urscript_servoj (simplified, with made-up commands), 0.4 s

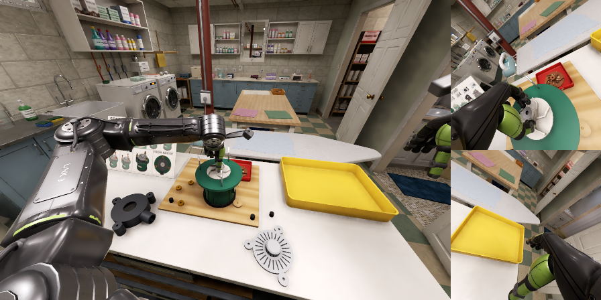R joints 119 43 -93 83 -96 81 -138, 577 -239 1209, -1 0 -100, 100 -4 -1, 96, tips 15 -12 123, 21 106 124, 4 106 125, -13 107 122, -28 104 102. L joints 108 56 -101 113 64 -89 89, 502 282 1056, -1 0 -100, -85 -53 1, 33, tips 15 -23 124, 24 -71 125, 7 -70 125, -10 -41 65, -21 -40 59. Torso joints 434. Base. Camera 102 42 1423, 74 39 -55, 47 -88 0
right: servoj([2.0704, 0.7579, -1.6314, 1.4571, -1.6740, 1.4181, -2.4012])
right: rq_move(0)
right: set_thumb([0.015, -0.012, 0.123])
right: set_index([0.021, 0.106, 0.124])
right: set_middle([0.004, 0.106, 0.125])
right: set_ring([-0.013, 0.107, 0.122])
right: set_little([-0.028, 0.104, 0.102])
left: servoj([1.8925, 0.9791, -1.7646, 1.9757, 1.1228, -1.5504, 1.5460])
left: rq_move(168)
left: set_thumb([0.015, -0.023, 0.124])
left: set_index([0.024, -0.071, 0.125])
left: set_middle([0.007, -0.070, 0.125])
left: set_ring([-0.010, -0.041, 0.065])
left: set_little([-0.021, -0.040, 0.059])
set_torso([0.434])
set_base([0.000, 0.000, 0.0000])

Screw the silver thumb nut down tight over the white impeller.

right: servoj([2.0721, 0.7593, -1.6307, 1.4594, -1.6732, 1.4193, -2.4004])
left: servoj([2.0127, 0.6471, -2.0007, 1.6617, 1.4571, -1.8720, 2.3388])
left: rq_move(167)
left: set_thumb([0.015, -0.022, 0.124])
left: set_ring([-0.010, -0.041, 0.066])
left: set_little([-0.022, -0.040, 0.059])
set_base([0.000, 0.000, -0.0002])
